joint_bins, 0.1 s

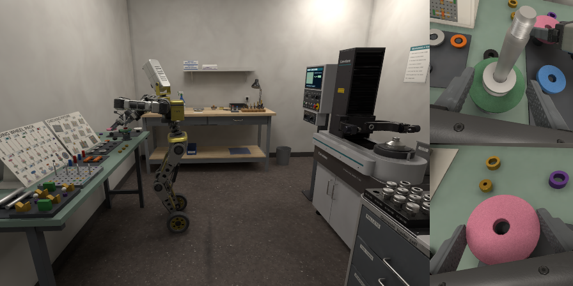R joints 95 56 -116 114 -149 40 74, 539 -196 45, 73 22 -64, 29 -96 0, 89. L joints 98 8 -100 132 -137 98 112, 362 -39 123, 75 -18 -64, -23 -97 0, 68. Torso joints 405. Base. Camera -49 2057 501, -16 -95 -27, -99 17 0

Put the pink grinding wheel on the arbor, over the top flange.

137 128 131 141 134 148 136 183 136 134 142 129 142 126 118 158 127 128 128 128
